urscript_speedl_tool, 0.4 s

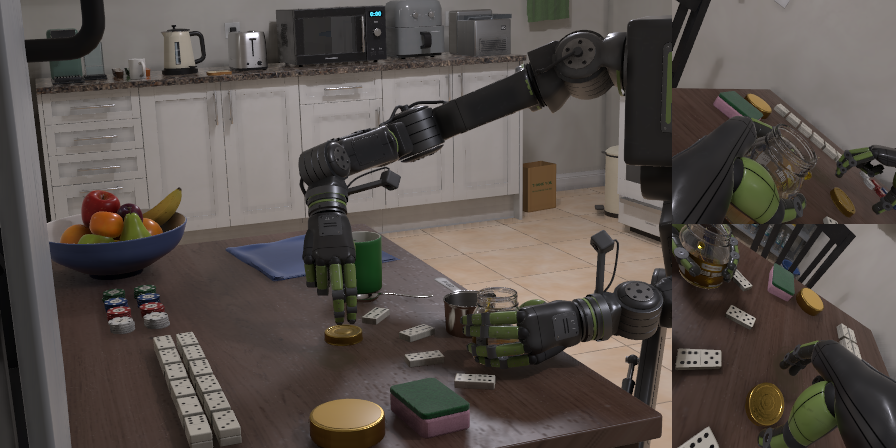R -8 452 1351, 2 100 1, 4 1 -100, 76, tips 15 1 125, 24 92 126, 6 92 125, -10 40 66, -22 39 59. L 174 451 1236, -87 20 44, 47 12 87, 34, tips 16 -13 123, 25 -66 124, 10 -59 127, -12 -67 121, -27 -75 109. Camera 507, -1 24 97, 100 4 0

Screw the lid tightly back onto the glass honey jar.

speedl(in_tool([-0.005, 0.002, 0.014, -0.01, -0.01, -0.05]), a=5) # right
rq_move(53) # right
set_thumb([0.000, 0.000, 0.000]) # right
set_index([0.000, 0.000, 0.000]) # right
set_middle([0.000, 0.000, 0.000]) # right
set_ring([0.000, 0.000, 0.000]) # right
set_little([0.000, 0.000, 0.000]) # right
speedl(in_tool([-0.017, 0.004, 0.004, 0.01, 0.01, -0.01]), a=5) # left
rq_move(204) # left
set_thumb([0.000, 0.000, 0.000]) # left
set_index([0.000, 0.000, 0.000]) # left
set_middle([0.000, 0.000, 0.000]) # left
set_ring([0.000, 0.000, 0.000]) # left
set_little([0.000, 0.000, 0.000]) # left
